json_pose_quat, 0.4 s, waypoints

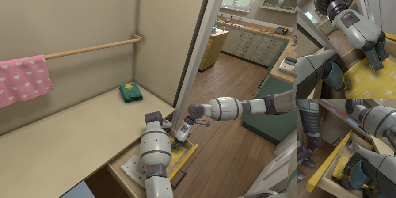R 374 -195 738, 0 0 -100, 5 100 0, 21, tips 22 37 153, 30 79 154, 6 79 154. L 493 -189 732, -1 0 -100, 3 100 0, 18, tips 21 -37 153, 30 -78 154, 6 -72 152. Base. Camera 226 413 1526, 46 -64 -61, -75 -65 12
{"right": {"position": [0.374, -0.195, 0.738], "rotation": [0.002, 0.027, 1.000, 0.002], "gripper": 0.021, "thumb": [0.022, 0.037, 0.153], "index": [0.030, 0.079, 0.154], "middle": [0.006, 0.079, 0.154]}, "left": {"position": [0.493, -0.189, 0.732], "rotation": [0.003, -0.017, -1.000, 0.001], "gripper": 0.018, "thumb": [0.021, -0.037, 0.153], "index": [0.030, -0.078, 0.154], "middle": [0.006, -0.072, 0.152]}, "base": [0.000, 0.000, 0.000]}

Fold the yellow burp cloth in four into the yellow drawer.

{"right": {"position": [0.374, -0.196, 0.759], "rotation": [0.001, 0.027, 1.000, 0.003], "thumb": [0.022, 0.038, 0.153], "index": [0.030, 0.079, 0.155]}, "left": {"position": [0.491, -0.199, 0.759], "rotation": [0.001, -0.022, -1.000, 0.001], "gripper": 0.026, "thumb": [0.021, -0.038, 0.153], "middle": [0.005, -0.092, 0.156]}}
